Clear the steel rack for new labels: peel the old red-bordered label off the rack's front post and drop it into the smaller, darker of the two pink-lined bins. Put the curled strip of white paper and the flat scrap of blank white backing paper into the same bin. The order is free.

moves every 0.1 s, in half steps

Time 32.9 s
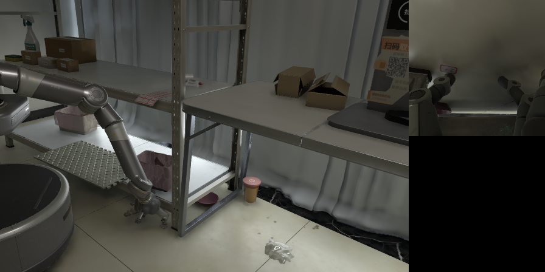C521 R447735585511588547407493535089t500442676i530625657m500555679r470625657e390594581

R496504495
R496504495
R493504494
hold
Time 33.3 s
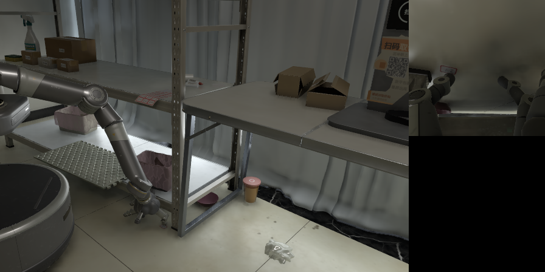C521 R447735585511588547406493535090t500442676i530625657m500555679r470625657e390594581

hold
hold
hold
R495500493t500505500m500496499
R491496488t500510500m500492499
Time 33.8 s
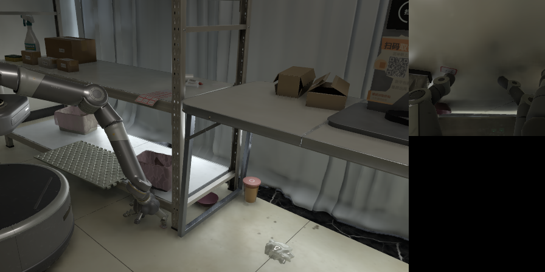C521 R447735584511588547407493535088t500442676i530625657m500554678r470625657e390594581

R493494488503502501500t500512495m500488494
R498492488504504500500t500512491m500489491
R504494488507506502500t500508500i500498501m500489498r500499501
R512498491510508503500t500502497i500500499m500498496r500500499
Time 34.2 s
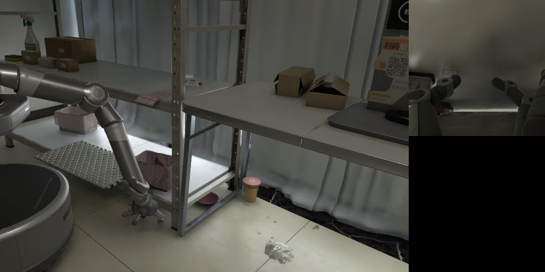C521 R446734581512586549408491538061t500456671i530624658m500540671r470625657e392592579

R514500493511510500500t500504499i500500501m500495499r500499500
R516500492511510500500t500511496i500497503m500486495r500495504
R514502491511510500500t500500498i500501500m500501500r500501499
R514502493511510500500t500503499i500497503m500496498r500498502
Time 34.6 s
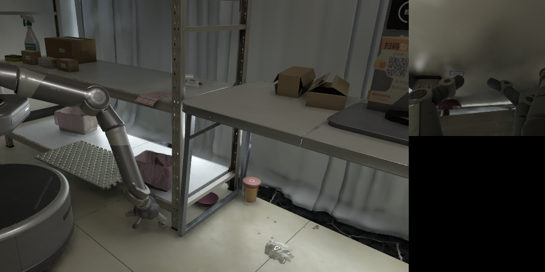C521 R449734580515582555411487544045t500463669i530623659m500531669r470622659e395594572

R514500493511510500500t500495498i500502498m500509500r500503498
R514500491511510500500m500507500
R514502493511510500500
R514502493511510500500t500497500
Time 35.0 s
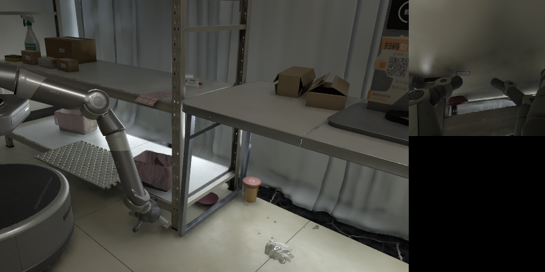C521 R453734578519578560415483549057t500459667i530624657m500539669r470625657e397596566

R511500494508508499500
R509500495506506500500
hold
hold
